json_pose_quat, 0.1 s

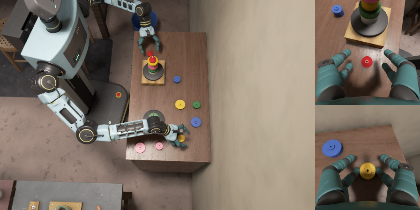R 706 -254 32, 68 4 -73, 6 -100 0, 55, tips 19 -36 131, 19 36 131, -19 26 132, -19 -25 133. L 407 208 65, 26 -55 -80, -90 -43 0, 72, tips 19 44 131, 19 -44 131, -19 -44 131, -19 44 131. Base. Camera 650 -550 1332, -9 32 -94, 97 24 -1
{"right": {"position": [0.706, -0.254, 0.032], "rotation": [0.009, -0.930, -0.030, -0.367], "gripper": 0.055, "thumb": [0.019, -0.036, 0.131], "index": [0.019, 0.036, 0.131], "middle": [-0.019, 0.026, 0.132], "ring": [-0.019, -0.025, 0.133]}, "left": {"position": [0.407, 0.208, 0.065], "rotation": [0.170, 0.801, -0.506, 0.271], "gripper": 0.072, "thumb": [0.019, 0.044, 0.131], "index": [0.019, -0.044, 0.131], "middle": [-0.019, -0.044, 0.131], "ring": [-0.019, 0.044, 0.131]}, "base": [0.000, 0.000, 0.000]}

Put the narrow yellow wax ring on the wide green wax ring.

{"right": {"position": [0.705, -0.254, 0.041], "middle": [-0.019, 0.017, 0.131], "ring": [-0.019, -0.016, 0.131]}, "left": {"index": [0.019, -0.045, 0.131], "ring": [-0.019, 0.045, 0.131]}}
